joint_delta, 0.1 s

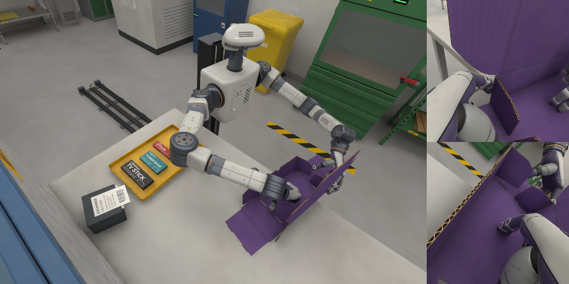R joints 105 57 -105 83 129 -62 -70, 600 -275 895, 19 0 -98, 13 99 2, 96, tips 15 -12 122, 24 104 125, 6 106 125, -10 40 66, -21 39 60. L joints 71 15 -56 71 81 -57 37, 654 -84 921, -26 -66 -70, -93 38 -1, 96, tips 15 12 123, 24 -107 124, 6 -107 125, -10 -40 66, -22 -39 60. Torso joints 542. Base. Camera 645 -782 1663, -44 50 -74, 69 72 8

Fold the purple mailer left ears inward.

R491495492495492503496491t504504501i501487503m500500500r500499500l500500500 L502495500491503499494500t500500500i500503501m500500500r500500500l500500500 T499 B500500500
